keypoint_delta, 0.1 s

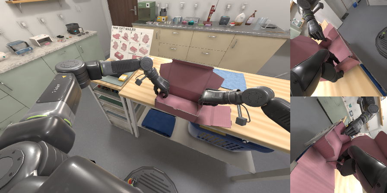R 305 449 348, 8 92 38, -90 -9 42, 0, tips 11 44 121, 16 54 124, 7 45 63, -10 43 56, -22 42 51. L 86 457 425, 6 99 13, -88 -1 47, 12, tips 15 -29 123, 16 -66 124, 6 -46 72, -10 -41 62, -21 -40 56. Base. Head 24 44. Camera 1354, -2 74 68, 100 3 0

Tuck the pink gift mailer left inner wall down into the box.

R501503500502499499502499499t506521489i506474486m500500501r500499500l500500500 L498502501512499494490499505t501488497i501509498m500502499r500500499l500500499 B500500500
